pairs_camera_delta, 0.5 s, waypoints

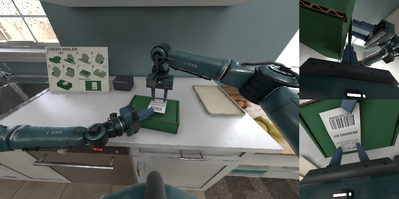R 47 -5 493, 2 76 65, -98 -13 18, 44. L 3 50 422, 81 -32 49, 1 -83 -56, 0. Base. Head 2 37. Camera 1302, 0 -80 -60

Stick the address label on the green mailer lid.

R: position x=+0 y=+9 z=+6 rotation rx=-0.1 ry=+0.0 rz=+0.0 | L: position x=+0 y=+4 z=+2 rotation rx=+0.0 ry=-0.3 rz=+0.3 grip=-1 | head pan=-0.1 tilt=+0.0
